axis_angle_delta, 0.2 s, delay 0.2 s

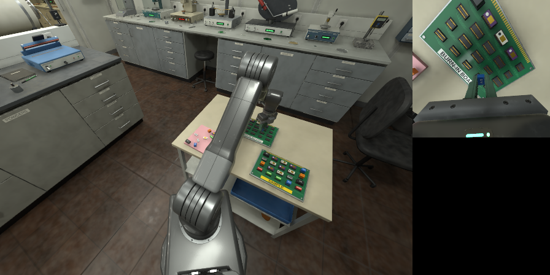R 540 -421 75, 0 0 -100, 32 -95 -1, 15. Base. Camera -90 -9 737, 66 -6 -75, -9 -100 0

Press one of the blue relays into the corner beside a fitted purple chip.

position: -0.1 -9.8 -0.3; rotation: 0.00 -0.01 1.00 26.3; gripper: 0.0
base: 0.0 0.0 0.0
